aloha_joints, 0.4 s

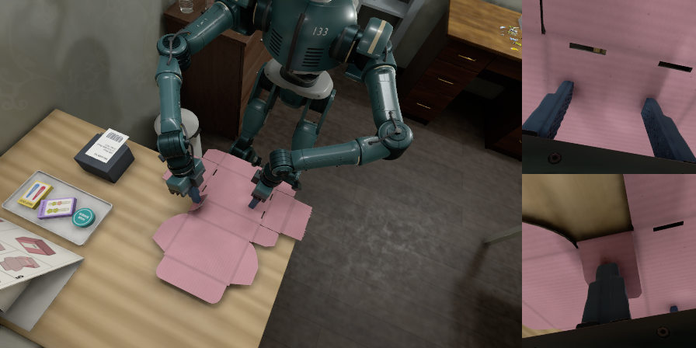R joints 83 16 -92 51 -81 65 -58, 633 -67 861, 15 32 -94, -99 0 -15, 0. L joints 83 30 -99 88 -96 65 -31, 516 89 818, 11 -18 -98, 99 1 11, 71. Torso joints 352. Base. Camera 900 179 1632, -49 -12 -86, -43 90 12
[1.449, 0.517, -1.733, 1.527, -1.674, 1.137, -0.537, 0.64, 1.457, 0.272, -1.607, 0.898, -1.422, 1.140, -1.016, 0.00, 0.352, 0.000, 0.000, 0.000]

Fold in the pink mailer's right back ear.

[1.422, 0.474, -1.713, 1.409, -1.567, 1.189, -0.635, 0.64, 1.414, 0.012, -1.641, 0.519, -1.426, 1.217, -1.104, 0.00, 0.351, 0.000, 0.000, 0.000]
